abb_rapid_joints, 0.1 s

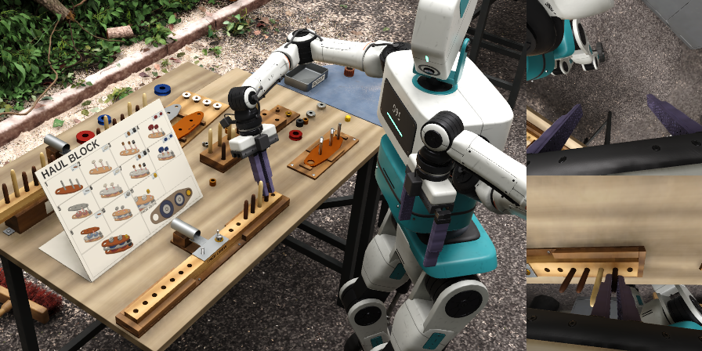R joints 71 53 -81 102 -79 80 104, 397 -176 78, -22 35 -91, -85 -52 0, 11. L joints 30 110 13 140 -44 102 -129, 204 312 322, 0 0 -100, 0 100 0, 128. Torso joints 376. Base. Camera 782 1318 1319, -19 -77 -61, -98 21 5
T_ROB_R: MoveAbsJ [70.8,53.4,-80.9,102.4,-78.8,79.7,104.3], vmax, fine, tool0;
T_ROB_R: g_MoveTo 10.6;
T_ROB_L: MoveAbsJ [30.1,110.1,12.5,139.8,-44.3,101.7,-128.6], vmax, fine, tool0;
T_ROB_L: g_MoveTo 128.0;
Set_torso [375.9];
Set_base [0.0,0.0,0.0];

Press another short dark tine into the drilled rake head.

T_ROB_R: MoveAbsJ [69.4,52.7,-81.5,101.0,-79.9,78.3,103.2], vmax, fine, tool0;
T_ROB_R: g_MoveTo 0.0;
T_ROB_L: MoveAbsJ [28.8,110.7,13.1,139.4,-44.5,101.1,-129.0], vmax, fine, tool0;
Set_base [-0.3,0.0,0.0];
